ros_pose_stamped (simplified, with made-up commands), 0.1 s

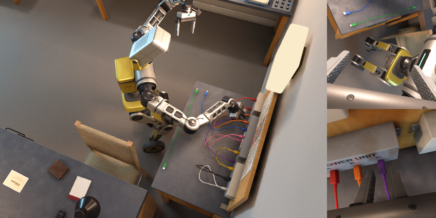R 629 -358 105, 51 -32 -80, -53 -85 0, 24. L 337 130 464, -20 -53 -82, -84 -34 43, 110. Base. Camera 133 -1011 1823, 0 43 -90, 98 -15 -8
right_pose: {position: {x: 0.6290, y: -0.3583, z: 0.1055}, orientation: {x: 0.912, y: -0.259, z: 0.306, w: 0.088}}
right_gripper: {position: 0.0238}
left_pose: {position: {x: 0.3369, y: 0.1299, z: 0.4645}, orientation: {x: 0.817, y: -0.492, z: 0.053, w: 0.295}}
left_gripper: {position: 0.1100}
base: {forward: 0.0000, left: 0.0000, turn_left: 0.000}

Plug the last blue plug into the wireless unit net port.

right_pose: {position: {x: 0.6125, y: -0.3336, z: 0.1259}, orientation: {x: 0.913, y: -0.256, z: 0.305, w: 0.088}}
base: {forward: 0.0002, left: -0.0001, turn_left: 0.000}
